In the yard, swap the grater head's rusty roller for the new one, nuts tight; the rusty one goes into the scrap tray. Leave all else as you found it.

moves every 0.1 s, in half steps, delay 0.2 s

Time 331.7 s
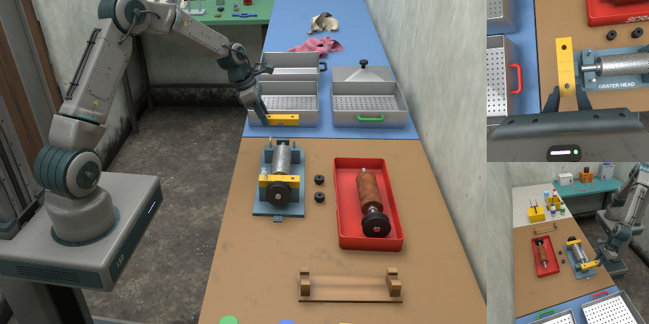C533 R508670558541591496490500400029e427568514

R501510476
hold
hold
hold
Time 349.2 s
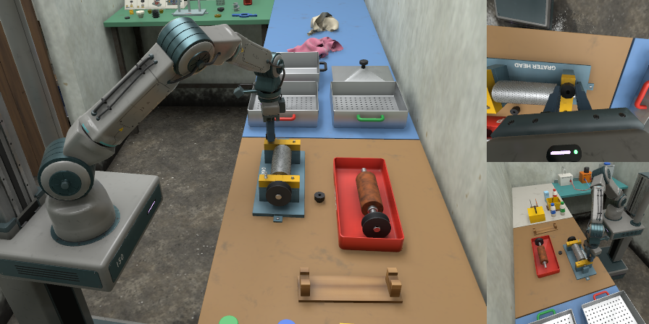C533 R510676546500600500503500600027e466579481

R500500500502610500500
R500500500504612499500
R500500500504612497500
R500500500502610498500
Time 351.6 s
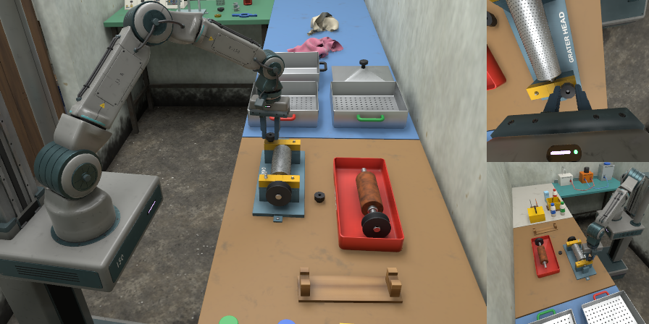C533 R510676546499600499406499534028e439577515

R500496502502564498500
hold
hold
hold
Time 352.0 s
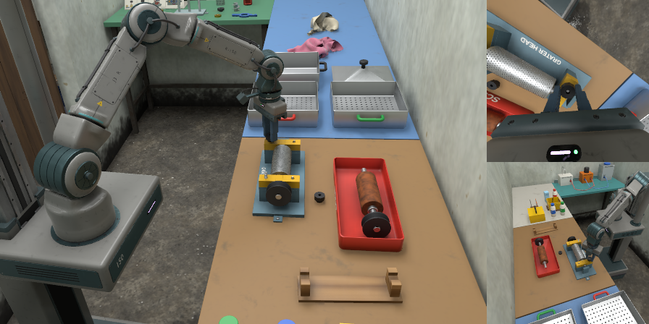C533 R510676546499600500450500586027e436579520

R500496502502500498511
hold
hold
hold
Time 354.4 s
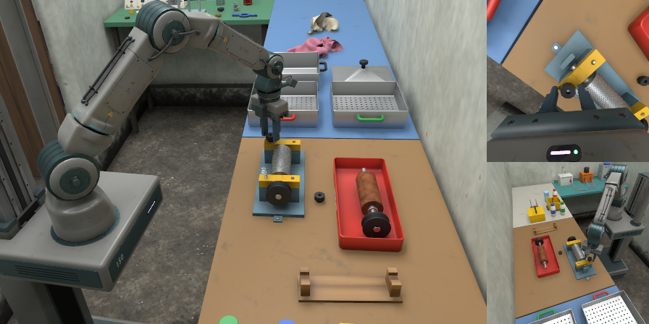C533 R510676546500600500575500434038e452573497

R500500500498390500500
R500502500500390500500
R500502498500390500500
R500500498500390498500
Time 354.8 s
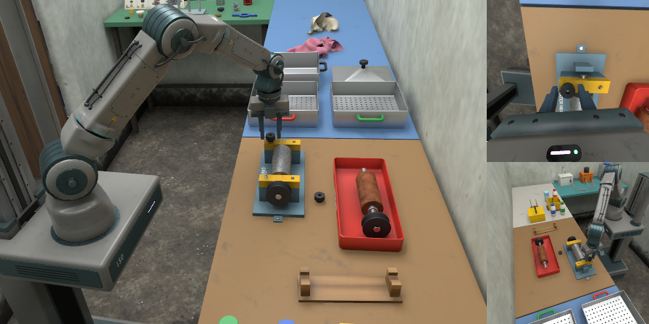C533 R510676546500600500599500512038e457574491

R500500500500388498500
R500500500498388500500
R500500500498390500500
R500500500500390500500
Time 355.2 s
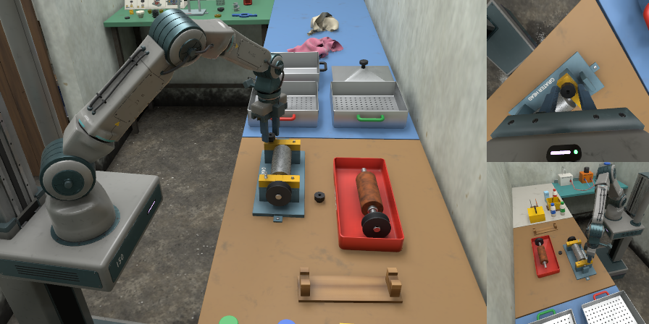C533 R510676546500600500557500582038e462576485

R498500498500390500500
R500500500500390500500
R500500500500414500500
R500500500500458500500
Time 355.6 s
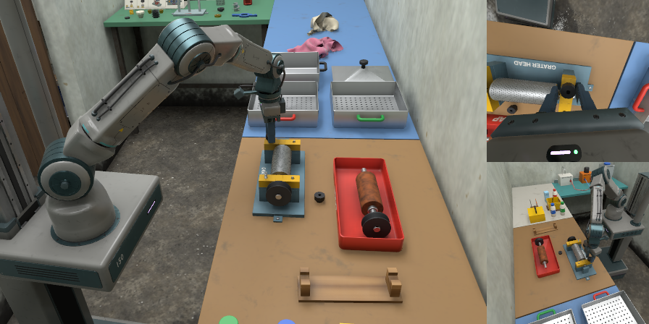C533 R510676546500600500478500598038e467579480

hold
R500500500
hold
R500500498500500500461
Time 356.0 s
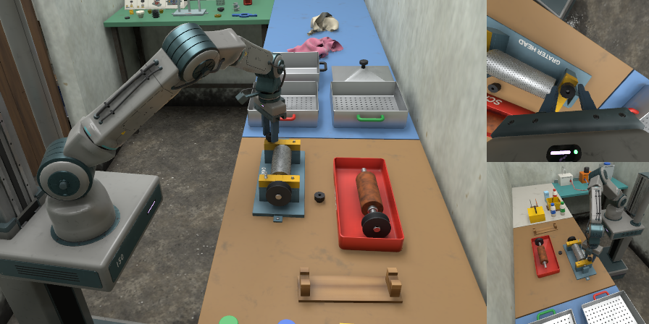C533 R510676546500600500451500587038e469581477

hold
hold
hold
R500500500500526500500
R500500500500570500500
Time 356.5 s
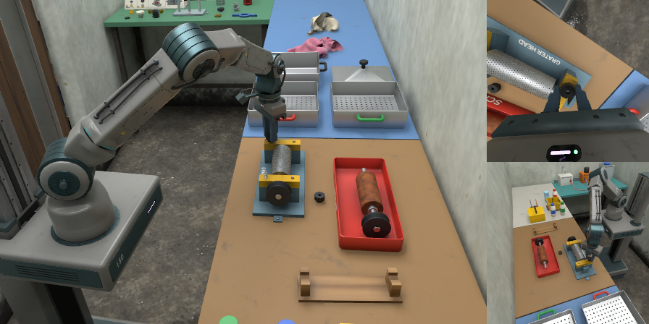C533 R510676546500600500451500587027e469581477

R500500500500600500500
R500500500500610500500
R500500500500610500500
R500500500502610500500
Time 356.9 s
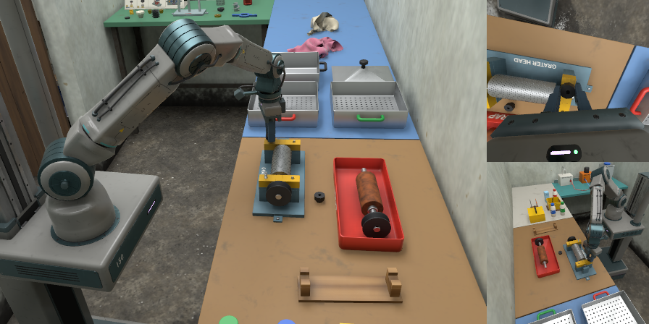C533 R510676546500600500493500600027e466579480

R500500500502612500500
R500500500502612500500
R500500500502610500500
R500498500502610500500
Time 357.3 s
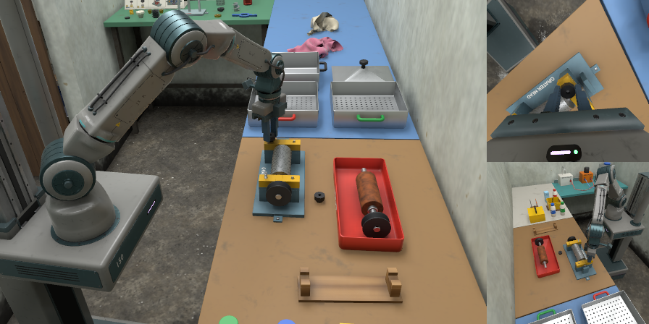C533 R510676546500600499570500572027e462576486

R500498500502612498500
R500498500502612498500
R500498500502610498500
R500498500502610498500
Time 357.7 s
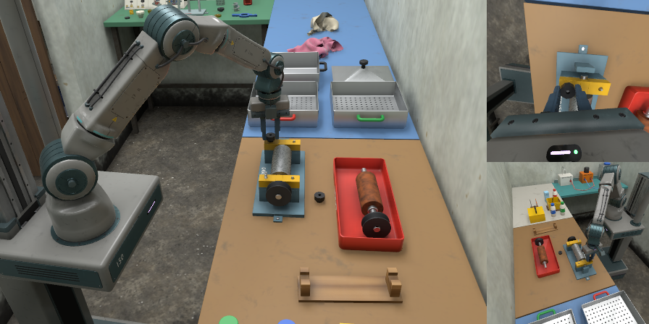C533 R510676546499600499600500496027e457574491

R500498500502612498500
R500498500502612498500
R500498500502610498500
R500498500502610498500
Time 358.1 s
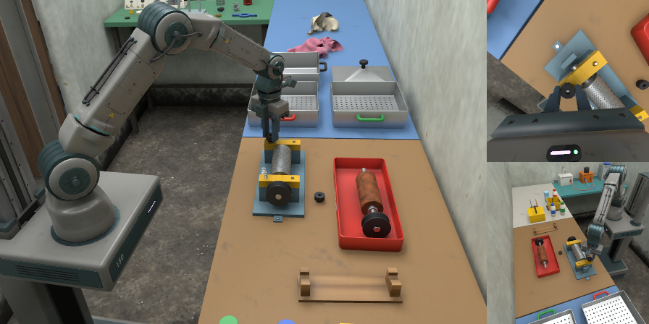C533 R510676546499600499564500423027e453573497

R500498500502610498500
R500498500502612498500e472500530
R500498500502612498500
R500498500502610498500
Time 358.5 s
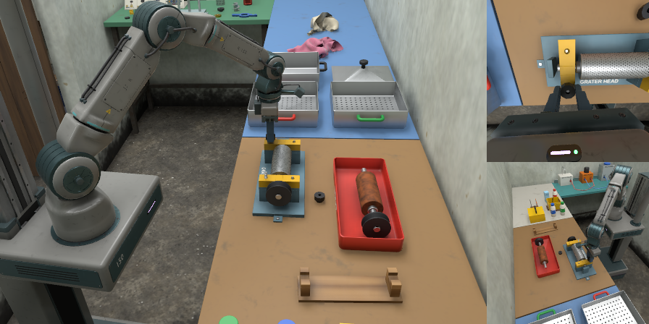C533 R510677546499600500486499401027e449573502

R500498500501610496500
R500498500501610496500
R500498500502612498500
R500498500502612498500
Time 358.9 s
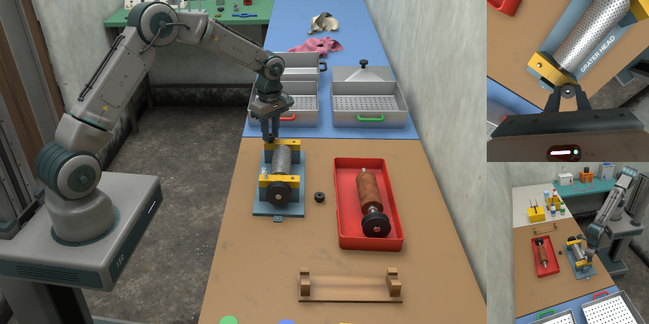C533 R510677546499600500417499444028e444574509

R500498502502610498500
R500498502502610498500
R498498502502610498500
R498496502502612498500
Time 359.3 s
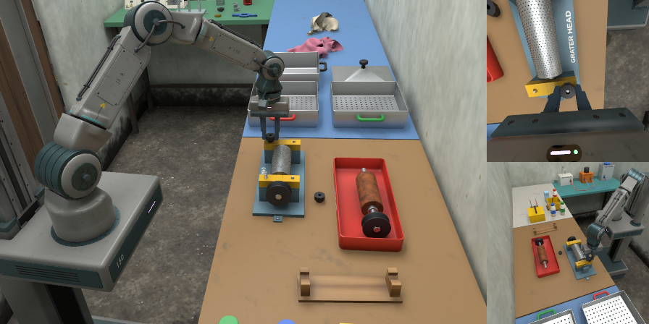C533 R510677546499600500403499525027e440577515

R498496502502586498500
R500496502502542498500
hold
hold
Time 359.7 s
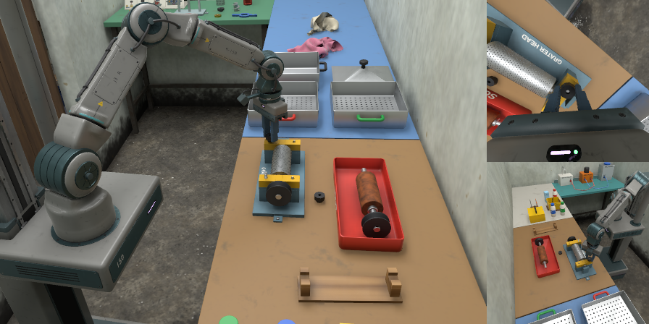C533 R510677546499600500447500585027e436579520

R500496502500498498511
hold
R498498500
hold
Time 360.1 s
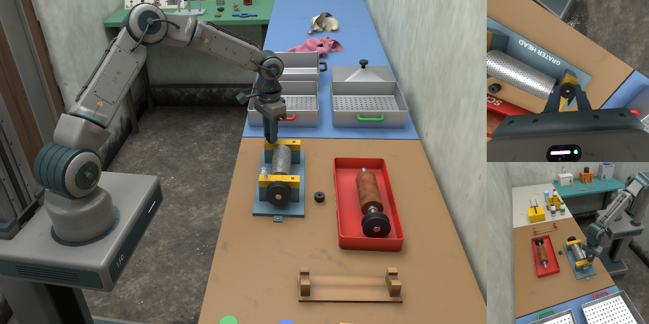C533 R510677546499600500452500588036e436580521

R500500498500492500500
R500500498500454500500
R502500498500412498500
R502500498500392500500
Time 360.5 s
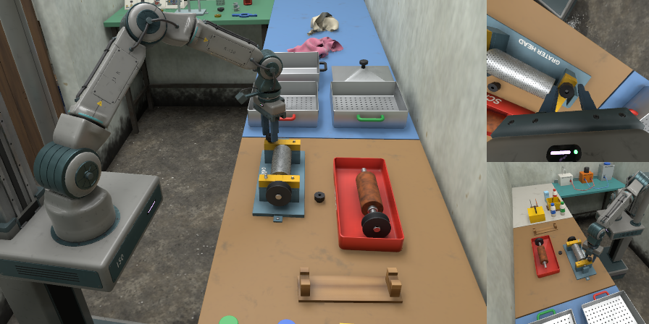C533 R510676546500600500449500586038e435579520

R500500500498388500500
R500500500498390500500
R500500500498390500500
R500500500500388500500e517492477
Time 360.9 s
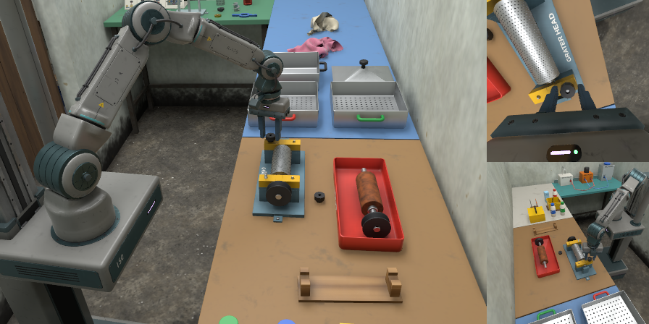C533 R510677546500600500404500529038e439576515

R500498500500388500500
R500500498498390500500
R500500498498390500500
R500500500498390500500
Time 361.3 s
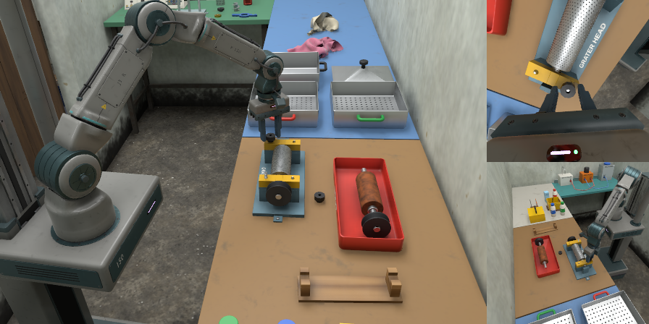C533 R510676546500600500414500449038e443574509

R500500500498390500500
R500500500500390500500
R500500498500388500500
R500500498498388500500
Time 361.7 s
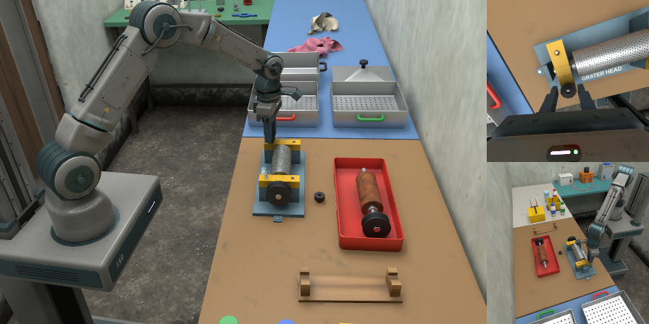C533 R510677546500600499480500402038e447573504

R500500500498390500500
R500500500498390500500
R500500498498390500500
R500500498500390500500
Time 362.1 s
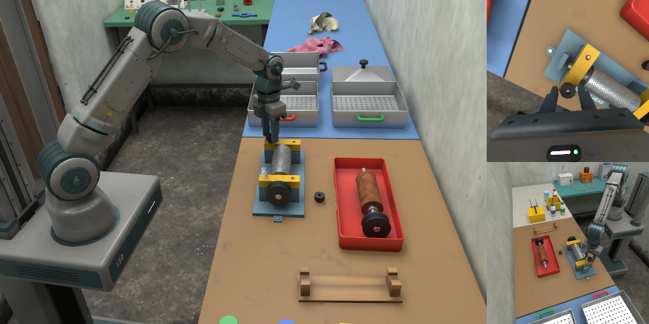C533 R510677546500600500560500420038e452573497

R500500500500390500500
R500500500498388500500
R500500500498388500500
R500500500498390500500
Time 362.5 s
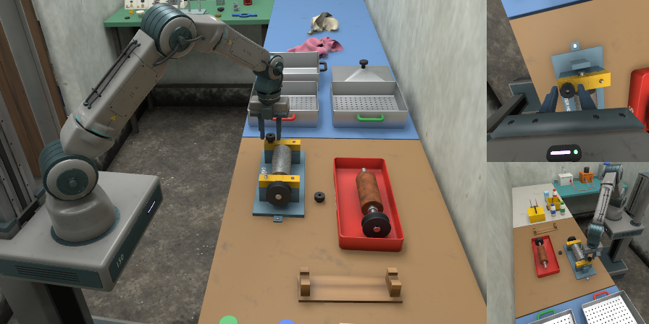C533 R510676546500600500600500491038e457574491

R500500498500390500500
R500500498500390500500
R500502498500390500500
R500500500500390500500
